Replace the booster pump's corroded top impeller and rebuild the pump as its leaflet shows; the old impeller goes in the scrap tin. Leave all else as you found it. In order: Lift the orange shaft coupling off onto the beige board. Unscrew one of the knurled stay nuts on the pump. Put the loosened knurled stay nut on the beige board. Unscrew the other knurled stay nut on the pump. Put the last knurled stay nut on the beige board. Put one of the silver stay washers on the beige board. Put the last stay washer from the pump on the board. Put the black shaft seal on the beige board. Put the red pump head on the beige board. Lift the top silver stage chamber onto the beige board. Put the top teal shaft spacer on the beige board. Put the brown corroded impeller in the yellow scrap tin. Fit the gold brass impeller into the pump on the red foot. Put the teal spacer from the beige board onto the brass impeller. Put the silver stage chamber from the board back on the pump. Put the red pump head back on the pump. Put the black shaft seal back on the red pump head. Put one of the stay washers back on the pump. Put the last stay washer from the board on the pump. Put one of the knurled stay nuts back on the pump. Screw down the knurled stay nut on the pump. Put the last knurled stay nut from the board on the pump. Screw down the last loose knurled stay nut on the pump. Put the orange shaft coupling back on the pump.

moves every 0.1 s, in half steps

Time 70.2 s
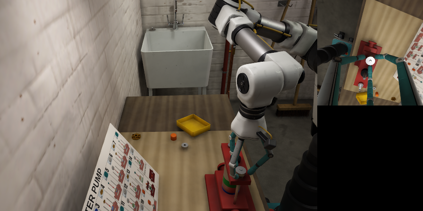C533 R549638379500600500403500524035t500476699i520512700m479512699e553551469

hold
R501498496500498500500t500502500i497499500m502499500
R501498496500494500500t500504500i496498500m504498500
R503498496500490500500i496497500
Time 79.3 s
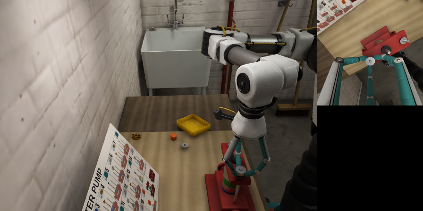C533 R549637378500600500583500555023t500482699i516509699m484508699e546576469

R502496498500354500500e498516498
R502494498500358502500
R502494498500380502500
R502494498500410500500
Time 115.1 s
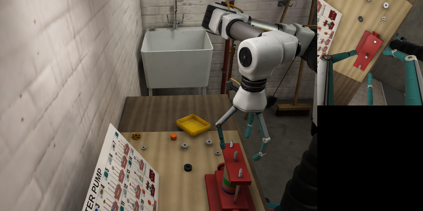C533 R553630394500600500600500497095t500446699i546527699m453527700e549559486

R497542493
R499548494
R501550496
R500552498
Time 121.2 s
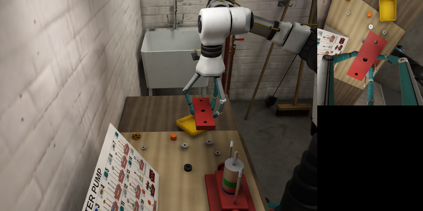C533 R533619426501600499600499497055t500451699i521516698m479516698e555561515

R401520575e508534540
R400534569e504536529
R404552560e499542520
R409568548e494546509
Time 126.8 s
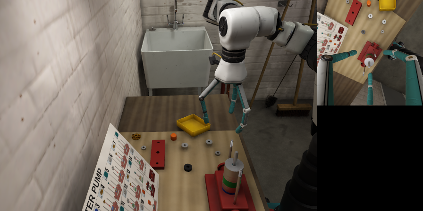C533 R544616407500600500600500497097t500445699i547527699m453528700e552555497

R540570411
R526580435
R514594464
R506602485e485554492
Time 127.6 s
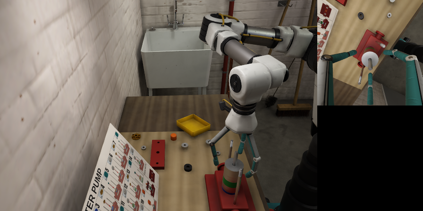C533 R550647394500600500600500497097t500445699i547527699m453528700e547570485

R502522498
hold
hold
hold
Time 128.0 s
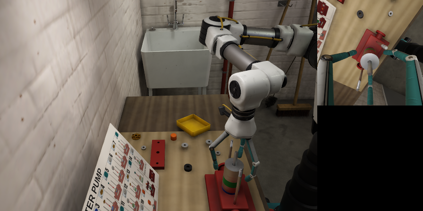C533 R550650394500600500600500497097t500445699i547527699m453528700e546571485

hold
Rt500503500i497498501m502498500
Rt500505500i495497501m504497500
Rt500505500
Rt500505500i496497500m504498500
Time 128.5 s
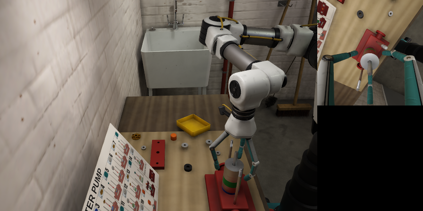C533 R550650394500600500600500497088t500450699i543525700m456525700e546571485

Rt500505500i496497500m504498500
Rt500505500i496498500m504497500
Rt500505500i495498500m504497500
Rt500505500i495498500m504497500
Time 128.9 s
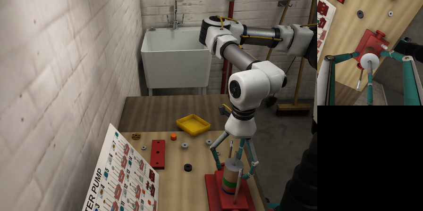C533 R550650394500600500600500497076t500456699i538522700m461522700e546571485

Rt500505500i495497500m505498500
Rt500505500i495497500m505498500
Rt500505500i495497500m505498500
Rt500505500i495497500m505497500
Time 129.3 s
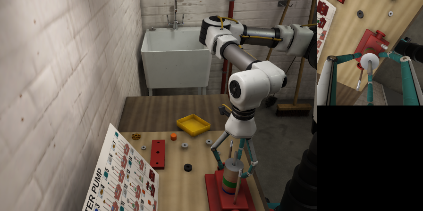C533 R550650394500600500600500497063t500463699i532519700m467520700e546571485

Rt500505500i495497500m504497500
Rt500505500i495497500m505497500
Rt500499500i499499500m505497500
Rt500502499i496497499m503498499
Rt500508498i489494497m509495497
Rt500515497i483490495m515491496
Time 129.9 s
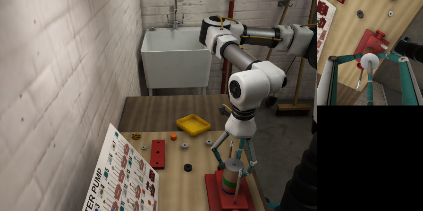C533 R550650394500600500600500497054t500466699i528516700m471517700e546571485

Rt500516496i481489494m518490495
R503496496t500515497m518489495
R503492496t500514497
R502482498
R502468498
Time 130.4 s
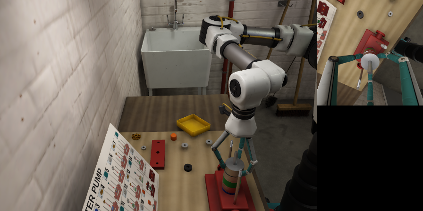C533 R550649394500600500600500497052t500468699i527516699m472517699e546571485

R502452498
R501440496
R501432496
R502430498
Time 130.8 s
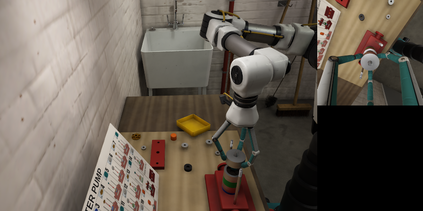C533 R550639394500600500600500497052t500468699i527516699m472517699e547566485

R502430498
R502432500
R497432508e511462510
R492438525
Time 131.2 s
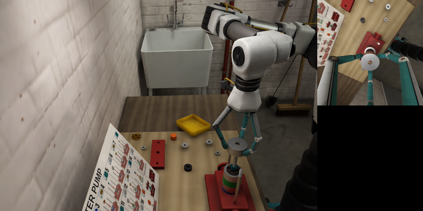C533 R549627395500600500600500497052t500468699i527516699m471517699e549560486

R481454558
R470476588
R460504611
R459526619e518532616
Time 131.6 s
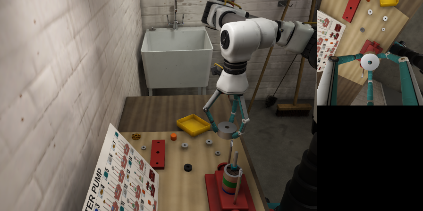C533 R543624410500600500600500497052t500468699i527516699m471517699e551559499

R460548615e521538609
R463562608
R467578596
R470588588
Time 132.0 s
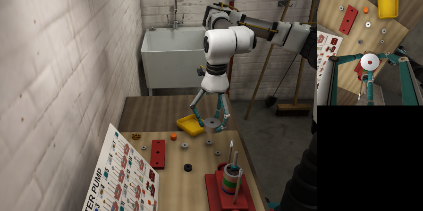C533 R537636430500600499600500497052t500468699i527516699m471517699e555567518

R474600577
R478608565
R481618554e521564548
R488624541
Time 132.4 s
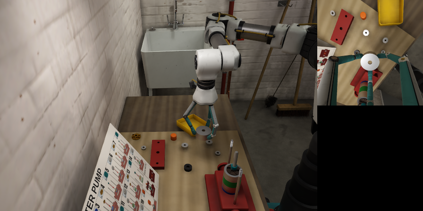C533 R532656442501600500600499497052t500468699i527516699m471517699e558579528

R492628527m517488495
R498628516
R499614508
R500594502
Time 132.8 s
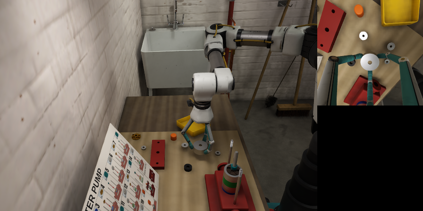C533 R531678445501600500600499497052t500468699i527516699m471517699e560591531

R502566500
R502542498
R502520498
hold
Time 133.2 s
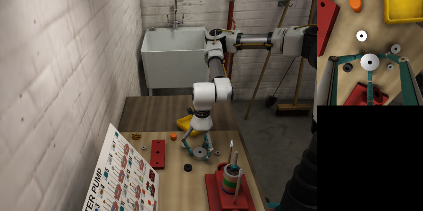C533 R531686445500600500600500497052t500468699i527516699m471517699e560597530

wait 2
R502498498t500510498i487491496m514491496
Rt500503499i496497499m505497499
Rt500499500i501500500m499500500
R502496498t500499500i501501500m499501500
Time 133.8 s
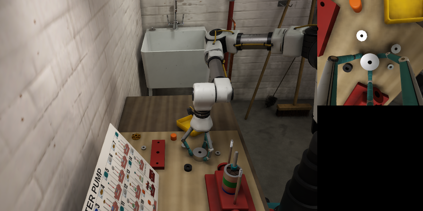C533 R531686445500600500600500497054t500466699i528516699m470517699e560597530

R502488498t500499500i501501500m498501500
R502474498t500498500i502501500m498501500
R500450498t500497500i502502500m497501500e499468506
R503424496t500498500i504502500m498501500
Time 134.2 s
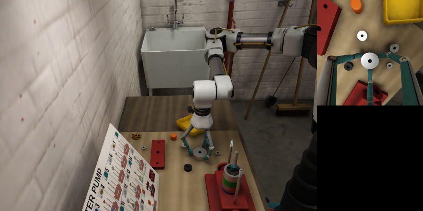C533 R531682445500600500600500497059t500464699i530518699m468518699e560595531

R503396492
R506378487t500499501
R510370477
R514370466e491428482
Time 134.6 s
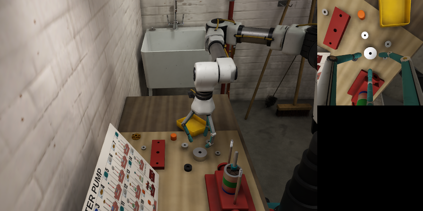C533 R532663443500600500600500496063t500462700i533519699m467519699e559584531

R517376454e487426470
R521380443
R527386431
R531394420
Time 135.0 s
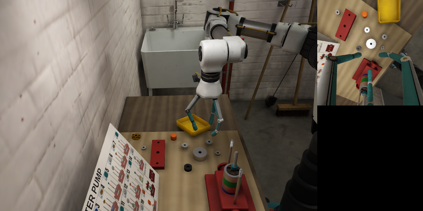C533 R535641434500600500600500497063t500462700i533519699m467519699e556572523

R534404410
R536416400
R539430393e482448410
R542444387
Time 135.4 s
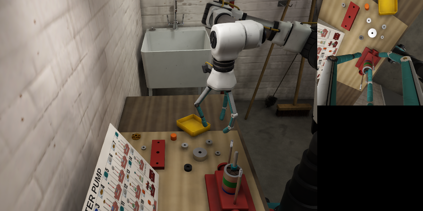C533 R541626418500600500600500497063t500462700i533519699m467519699e552562508

R545466384
R544488386
R535520404
R525548429
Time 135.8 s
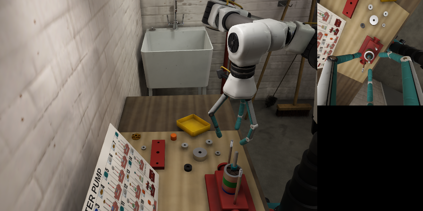C533 R548623398500600501600500497063t500462700i533519699m467519699e550558489

R516580462e488536474
R508600485
R505604497
R502594498
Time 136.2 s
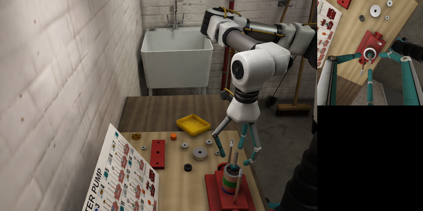C533 R550639394500600500600500497063t500462700i533519699m467519699e548565485

R502570498
R502546498
R502522498
R502508498
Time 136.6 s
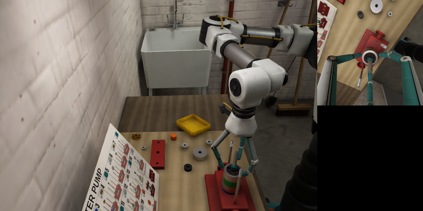C533 R550649394500600500600500497063t500462700i533519699m467519699e546571485

hold
hold
hold
Rt500505500i496497500m504498500
hold
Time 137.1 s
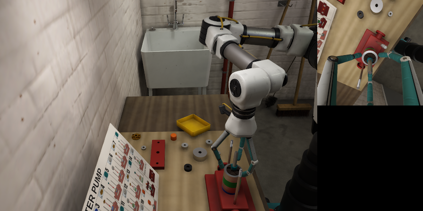C533 R550649394500600500600500497058t500465700i531518699m469518699e546571485

Rt500505500i496497500m504498500
Rt500506500i496498500m504498500
Rt500506500i496498500m504498500
Rt500506500i496498500m504498500
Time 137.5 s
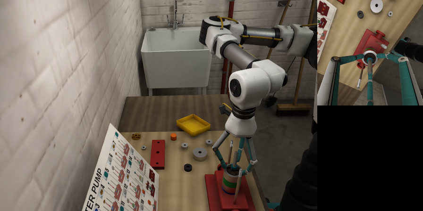C533 R550649394500600500600500497046t500472700i526515699m474515699e546571485

Rt500506500i496498500m504498500
Rt500506500i496498500m504498500
Rt500506500i496498500m504497500
Rt500506500i496497500m504497500
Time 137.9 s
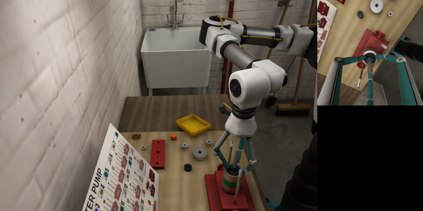C533 R550649394500600500600500497035t500479700i522513699m478513699e546571485

Rt500506500i496497500m504498500
Rt500506500i496498500m504498500
Rt500506500i496498500m504498500
Rt500502500i496498500m504498500
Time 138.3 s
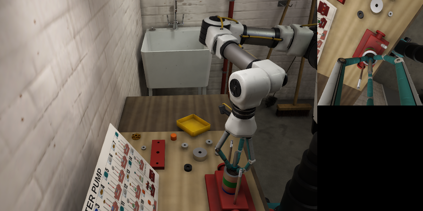C533 R550649394500600500600500497021t500486700i516509699m484509699e546571485

Rt500500499i496498500m504498500
Ri496498500m504498500
Ri496498500m504498500
Ri499500500m504497500
